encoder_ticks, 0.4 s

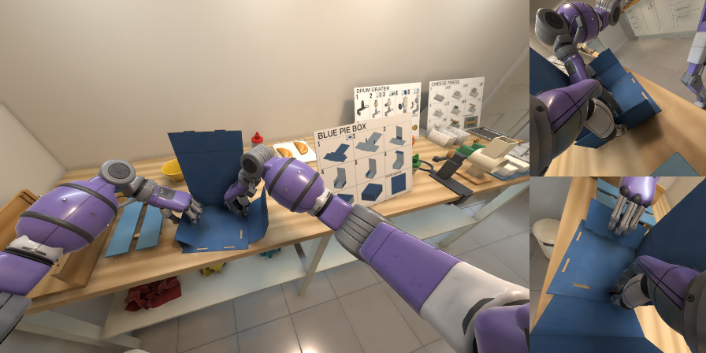R joints 68 17 -46 81 51 -84 -19, 525 -40 24, -12 -22 -97, 46 85 -26, 10, tips 16 43 123, 20 56 123, 5 82 124, -12 83 122. L joints 72 33 -47 69 95 -84 -78, 516 137 41, -1 -10 -100, 16 98 -10, 19, tips 15 -30 123, 21 -63 125, 4 -65 125, -12 -62 121. Torso joints 471. Base. Camera 148 -20 508, 73 -18 -66, -24 -97 0
2824,2241,1519,2968,2630,1094,1827,10,16,43,123,20,56,123,5,82,124,-12,83,122,2866,2424,1513,2837,3128,1092,1165,19,15,-30,123,21,-63,125,4,-65,125,-12,-62,121,471,0,0,2048

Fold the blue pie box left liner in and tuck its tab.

2825,2238,1516,2954,2630,1095,1822,0,21,62,114,20,41,116,3,82,126,-14,86,120,2865,2426,1513,2839,3122,1096,1169,0,16,-40,121,20,-56,123,4,-61,124,-12,-59,120,470,0,0,2048
